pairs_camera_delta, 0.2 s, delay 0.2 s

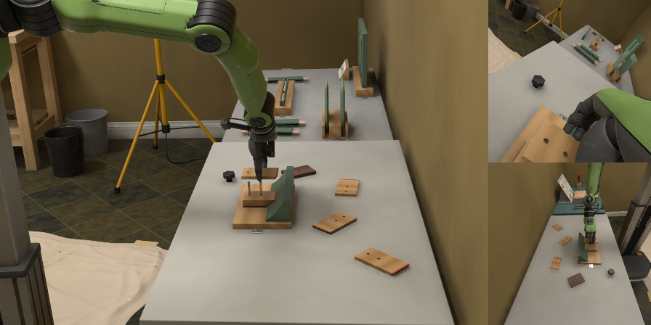R 40 18 1741, 5 93 37, 9 -38 92, 52, tips 15 12 125, 24 79 125, 6 79 125, -10 42 57. Base. Camera 771, -5 -93 -37

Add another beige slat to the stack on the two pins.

position x=+0 y=+4 z=+2 rotation rx=+0.1 ry=+0.2 rz=+0.1 grip=-15 thumb thumb_x=+1 thumb_y=+9 thumb_z=+0 index index_x=+0 index_y=-4 index_z=-1 middle middle_x=+0 middle_y=-4 middle_z=-1 ring ring_x=+0 ring_y=+0 ring_z=+0 | base forward=+0 left=+0 turn_left=+0.0
